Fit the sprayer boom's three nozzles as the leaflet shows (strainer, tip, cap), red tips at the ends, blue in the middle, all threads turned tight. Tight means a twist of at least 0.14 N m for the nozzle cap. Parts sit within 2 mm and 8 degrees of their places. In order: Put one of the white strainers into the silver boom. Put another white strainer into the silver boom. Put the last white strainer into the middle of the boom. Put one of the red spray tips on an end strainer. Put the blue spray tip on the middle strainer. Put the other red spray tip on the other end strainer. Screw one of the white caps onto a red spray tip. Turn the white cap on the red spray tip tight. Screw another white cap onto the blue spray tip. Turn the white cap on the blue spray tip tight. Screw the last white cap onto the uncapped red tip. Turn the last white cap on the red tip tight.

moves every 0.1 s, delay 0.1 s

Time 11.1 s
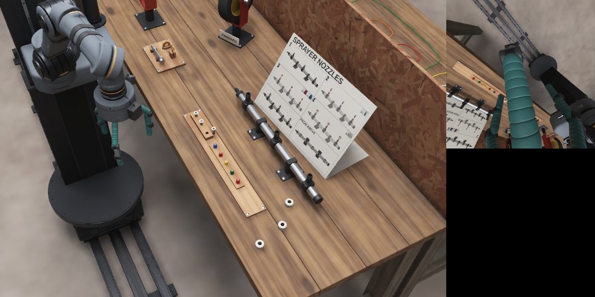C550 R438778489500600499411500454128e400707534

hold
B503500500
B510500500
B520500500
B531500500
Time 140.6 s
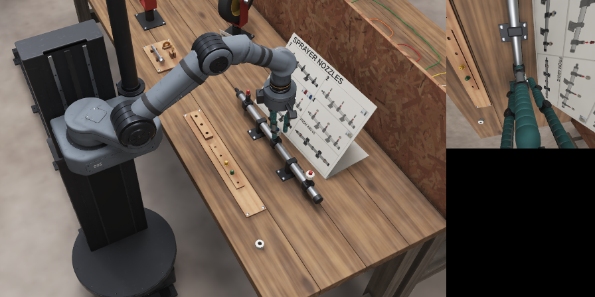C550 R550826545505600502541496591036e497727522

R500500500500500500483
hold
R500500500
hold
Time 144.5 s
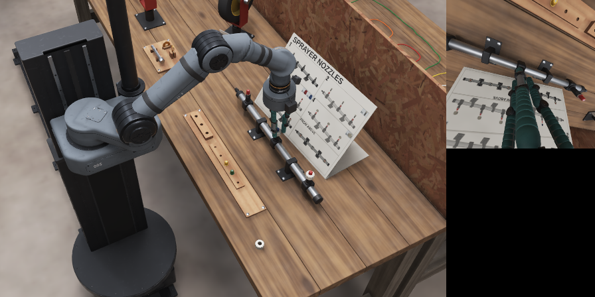C550 R550827545506600502400506502025e498726523

R500501500501526500500
R500501500502526500500
R500501500502527501500
R500501500502526501500
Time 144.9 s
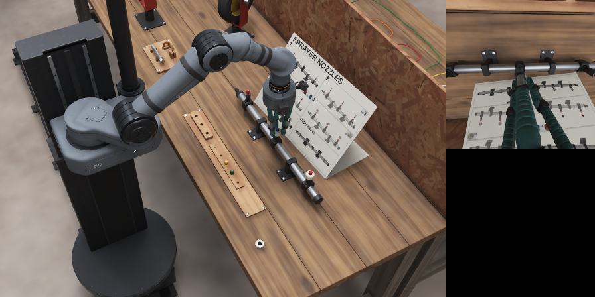C550 R550827545506600502408504540025e498726523

R500500500501519500500
R500500500501512500500
R500500500501510500500
R500500500500500500500
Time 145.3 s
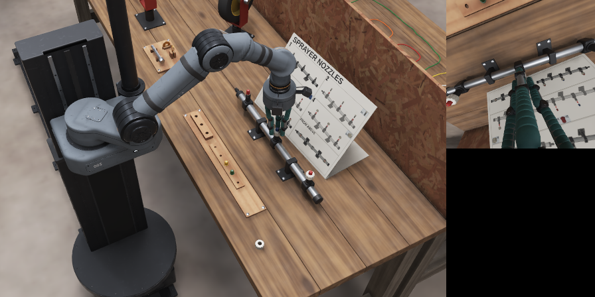C550 R550827545505600502423503564025e498726523

hold
hold
hold
hold
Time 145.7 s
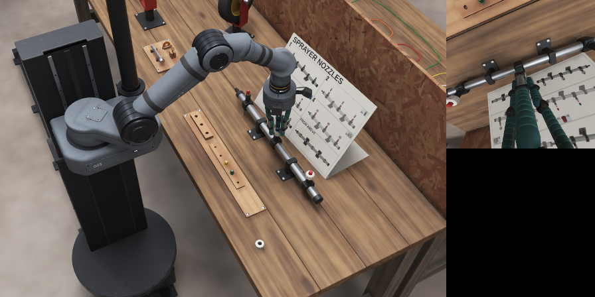C550 R550827545505600502424503564025e498726523

hold
R500500500500503500500
R500500500500506500500
R500500500500507500500
R500500500500509500500
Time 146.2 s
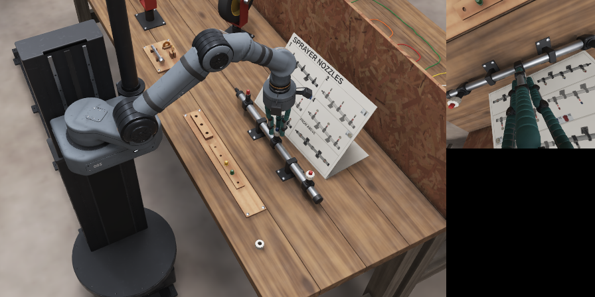C550 R550827545505600502426503567025e498726523

hold
hold
R500500500501503500504
hold
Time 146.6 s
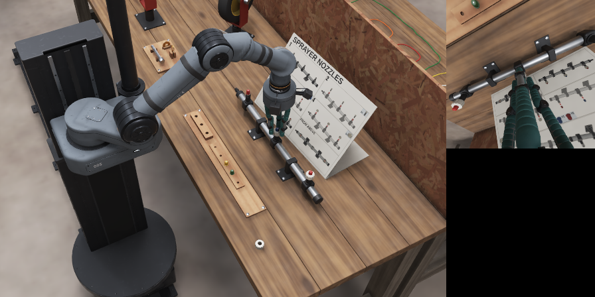C550 R550827545505600501430503571025e498726524

hold
hold
hold
R500500500500502500514
hold
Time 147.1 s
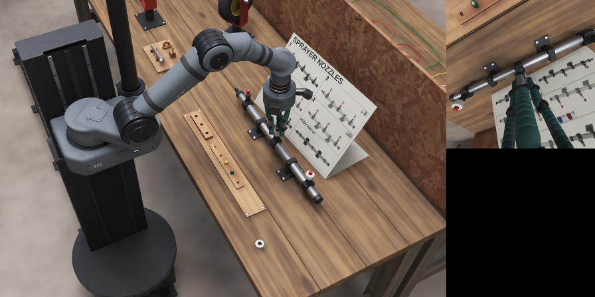C550 R550827545505600502430502572026e498726523

hold
hold
hold
hold
R500491500
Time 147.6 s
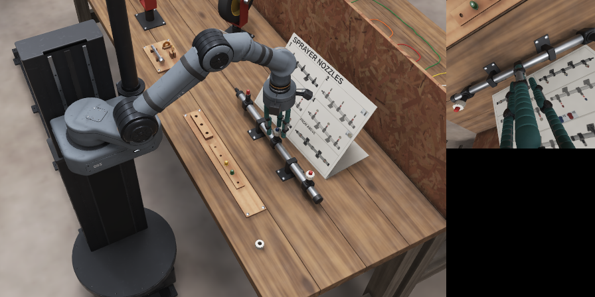C550 R550827545505600502431502573040e498726523

R500481499500498500500
R499474493500487500500
R497473485500475500500
R495484472500466500500
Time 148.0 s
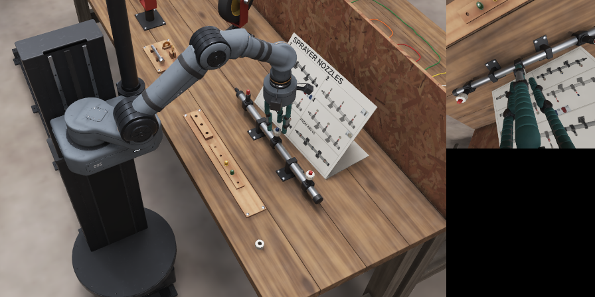C550 R550820544505600502426503567040e496722522

R493498462499461500500
R492507458499460500500
R493510459499459500500
R492510459499459500500
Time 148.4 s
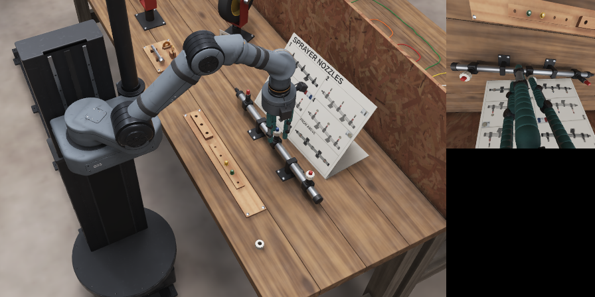C550 R548816531505600503403504525040e492719511

R492510458500459500500
R492510458500459500500
R492511457499459500500
R492511458499460500500
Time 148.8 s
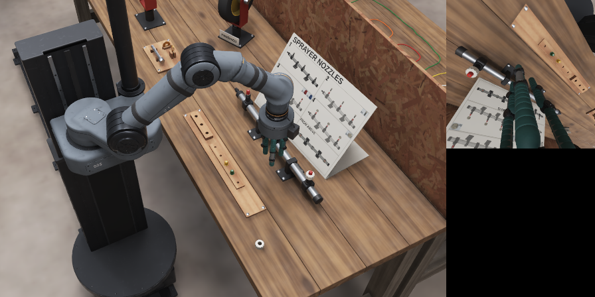C550 R544821513503600504407504464040e491719499

R493510459499460499500
R493510458499459499500
R492510458499459500500
R492510458499459500500
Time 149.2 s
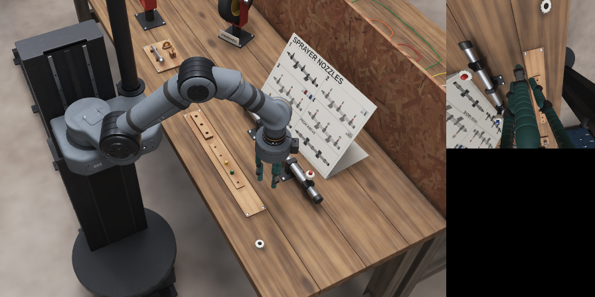C550 R540826492501600504452504413040e489721489

R493510458499459500500
R493510458499460499500
R493510458499460499500
R492511458499459500500
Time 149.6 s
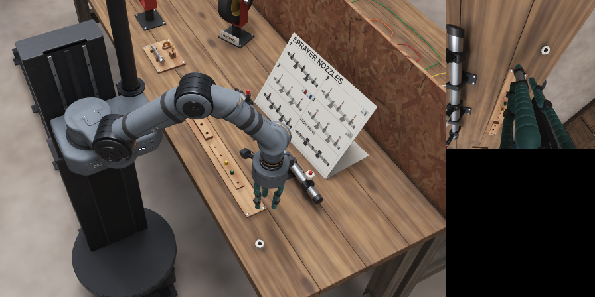C550 R537830474500600502511502401040e488724478

R493513460499459500500
R494517466499462499500
R495521474499466499500
R498522486499473499500
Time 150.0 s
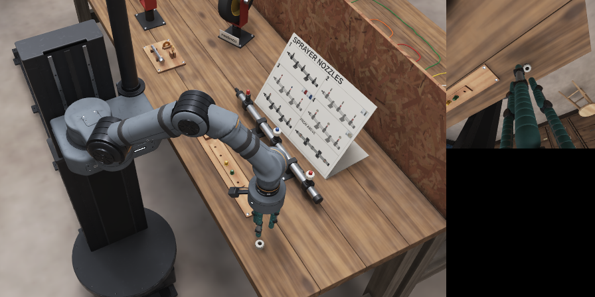C550 R534836457500600501565501424040e487728468

R500519495499480500500
R500511501499489500500
hold
R499500500500500500500
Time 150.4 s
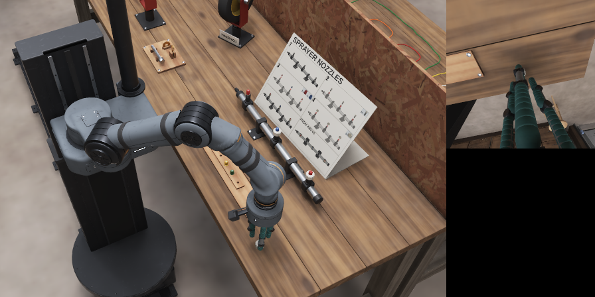C550 R533844453500600500586500448040e489733465

hold
hold
R501506499
R501512498
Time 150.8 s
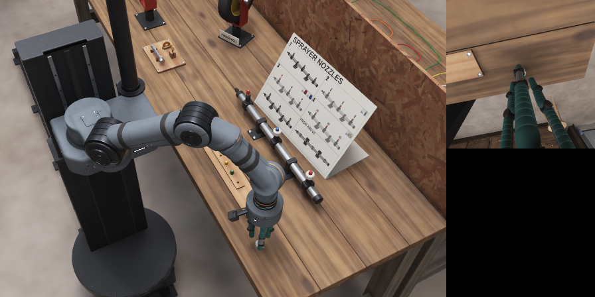C550 R533844453500600500586500448040e489733465

R501513498
R500510500
R500507500
R500505500
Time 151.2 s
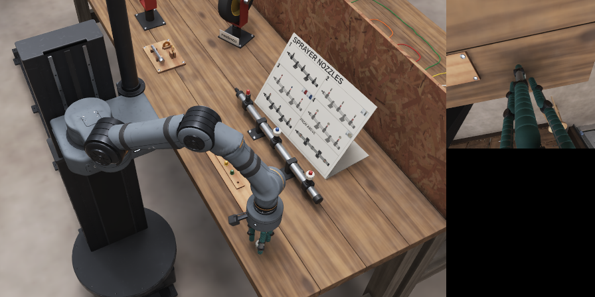C550 R533849452500600500586500448040e491736464

hold
R500501500
R500500500500500500479
hold
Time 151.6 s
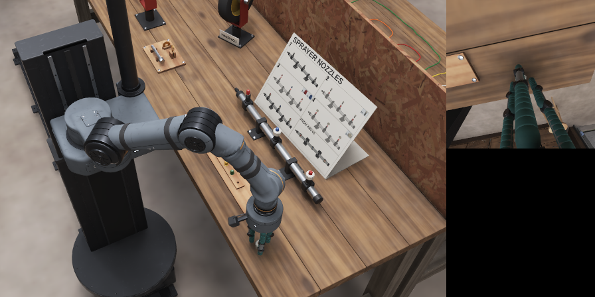C550 R533851452500600500586500448040e491737464

hold
hold
hold
hold
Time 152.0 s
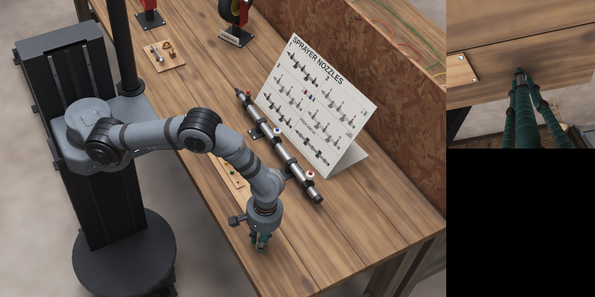C550 R533851452500600500586500448026e491737464

hold
hold
R500490500
R500479501
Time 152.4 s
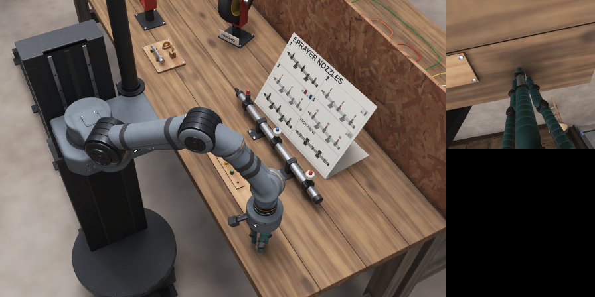C550 R533851452500600500586500448025e491737464

R499470502
R499465505
R500464517
R499467531
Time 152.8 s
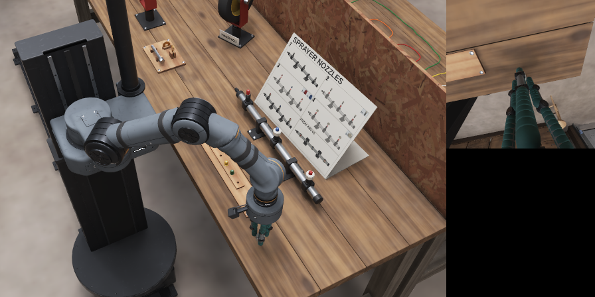C550 R533838453500600500585499448025e487729466

R499477544
R498486551
R499491553
R499492553
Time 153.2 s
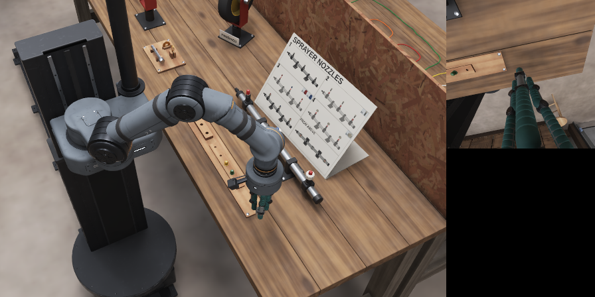C550 R533828471500600499586499448025e484721477

R498492553
R498492553
R498492553
R498492553500500500500
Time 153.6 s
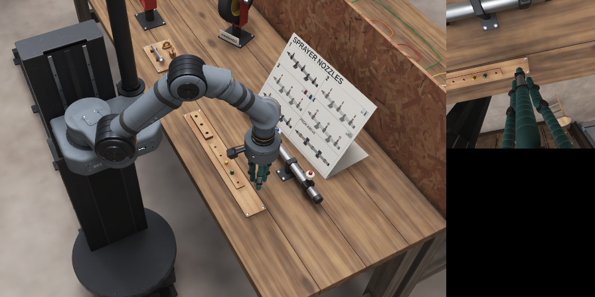C550 R532824494500600500586500448025e484717490

R499493552
R499492553
R499492553
R499492553
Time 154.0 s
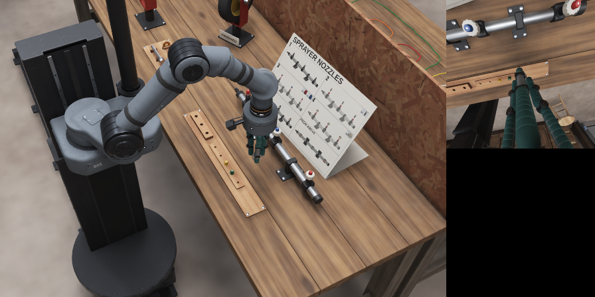C550 R532821518500600499585500448025e484716503

R499492553
R499492553
R499492553e502507529
R499492553
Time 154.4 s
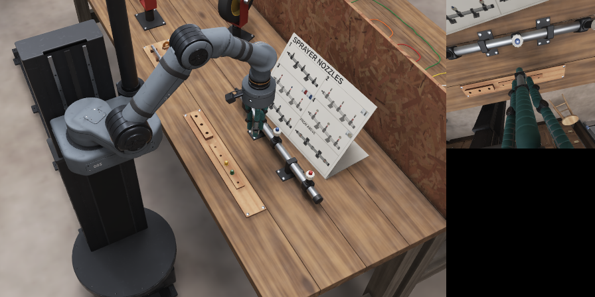C550 R531817541500600499585500448025e485716517

R498493552
R499493553
R499493553
R499494550
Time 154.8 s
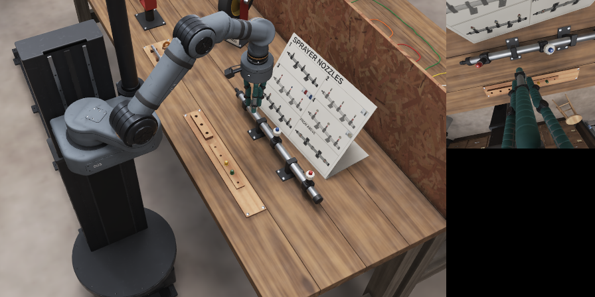C550 R530813564500600500585500448025e486720531

R499497544
R499501538
R500504529
R500506520
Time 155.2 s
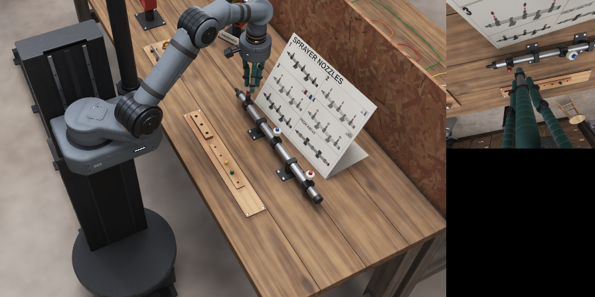C550 R530812584499600500585500448025e488724546

R500504510
hold
hold
R500500500
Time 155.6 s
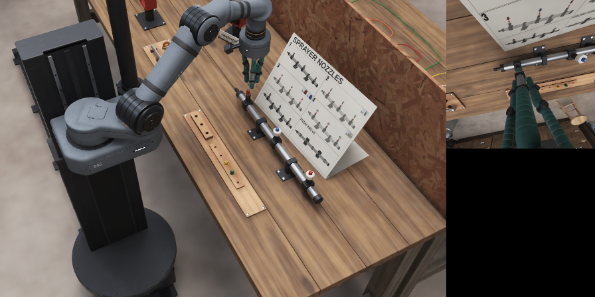C550 R530814590500600500586500448025e489726550

hold
R499502501
R498504500
R498505500
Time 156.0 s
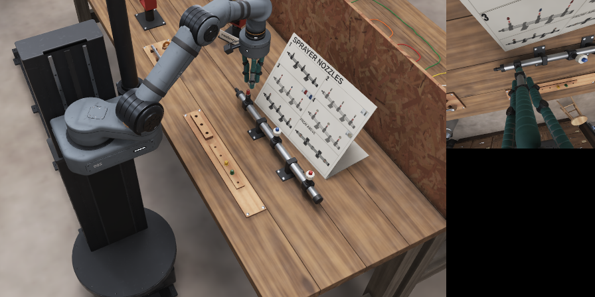C550 R530814590500600500586500448025e489726550

R499505500
R499506500
R498506500
R498505500
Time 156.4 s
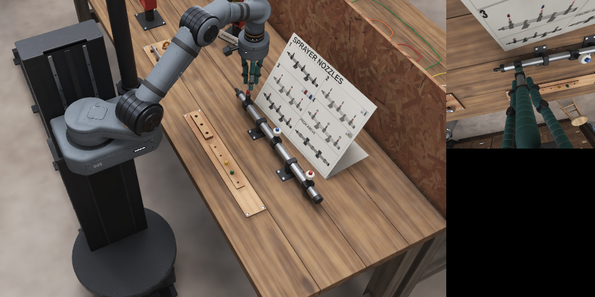C550 R529816590500600500586500448025e489727550

R498505500
R498505500
R499505500
R499505500
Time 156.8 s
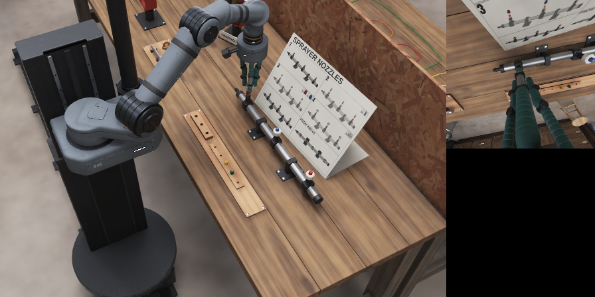C550 R528819590500600500586500448025e489727550

R498505500
R498505500
R499505500
R499504500
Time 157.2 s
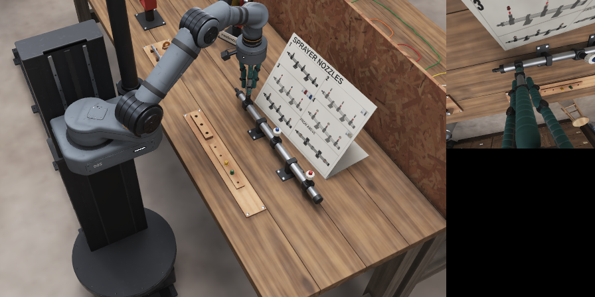C550 R527821590500600500585500448025e489728550

R500503500
R500502500
R500502500
R500502500
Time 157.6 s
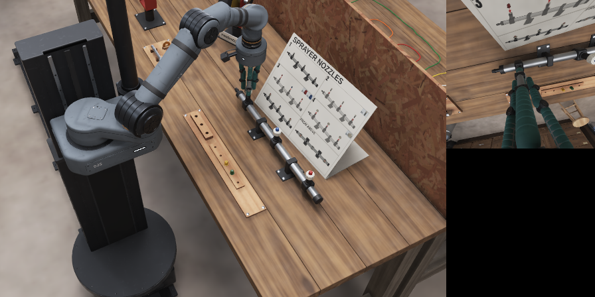C550 R527822590500600500586500448025e489729550

R500502500
R500503500
R500503500
R500503500
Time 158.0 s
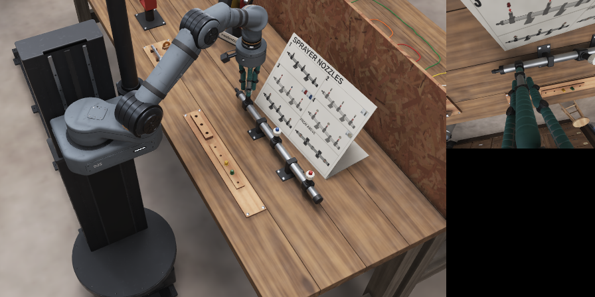C550 R527824590500600500586500448025e489729550

R500503500
R500503500
R500503500
R500503500
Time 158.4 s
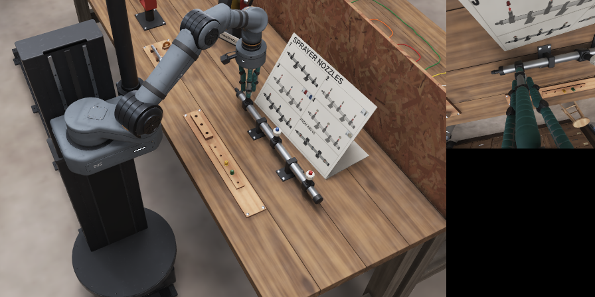C550 R527825590500600500586500448025e489730550

R500503500
R500504500
R500505500
R500500500
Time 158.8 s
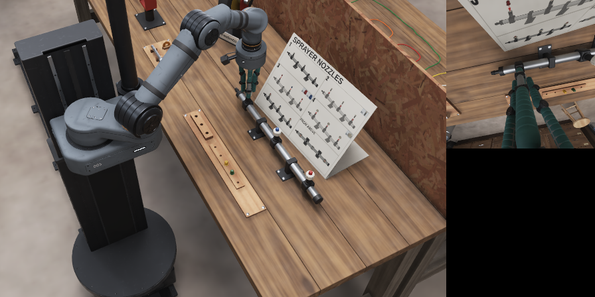C550 R527825590500600500586500448025e489730551

hold
hold
hold
hold
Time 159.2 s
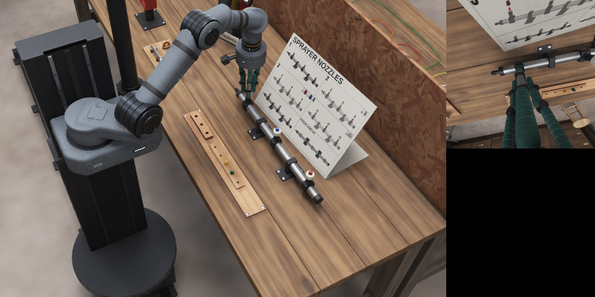C550 R527825590500600500586500448025e489730550

hold
R500500500500521500500
R500500500499542499500
R500500500499549499500
R500500500500550499500
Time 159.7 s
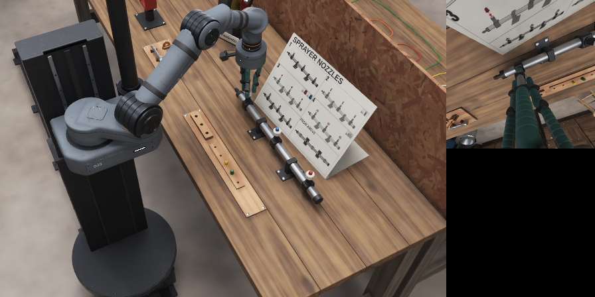C550 R527825590500600500566500424025e489730551

R500500500500550500500
R500500500500550499500
R500500500500550499500
R500500500500550500500
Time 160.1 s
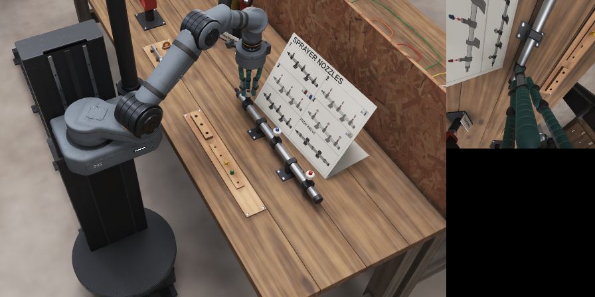C550 R527825590500600500496500400025e489730550

R500500500500550500500
R500500500499550499500
R500500500499550500500
R500500500500550500500
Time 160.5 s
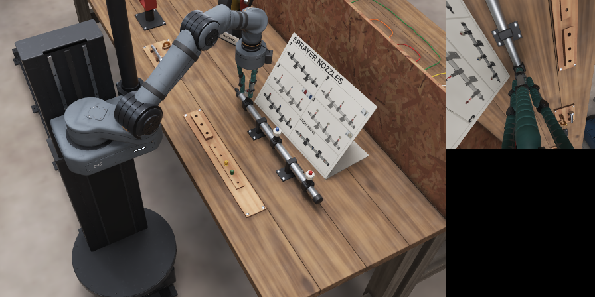C550 R527825590500600500428500430025e489731550

R500500500500550499500
R500500500499551499500
R500500500499551499500
R500500500499550499500
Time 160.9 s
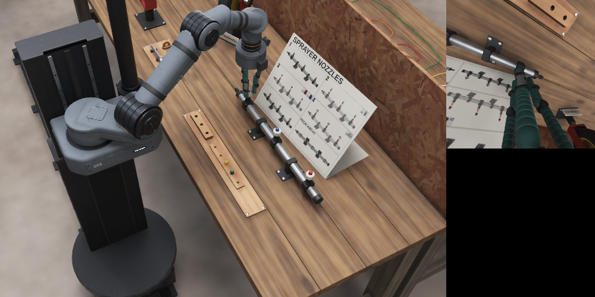C550 R527826590500600500400500499025e489731550

R500500500500550499500e500505499
R500500500500547500511
R500500500500529500500
R500500500500510500500
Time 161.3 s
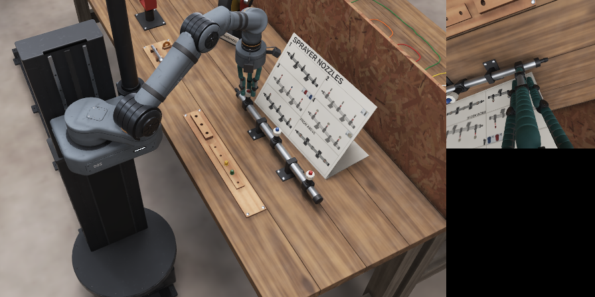C550 R527826590500600500426500567025e489732550

hold
R500500500500496500500
R500500500500478500500
R500500500500458500500
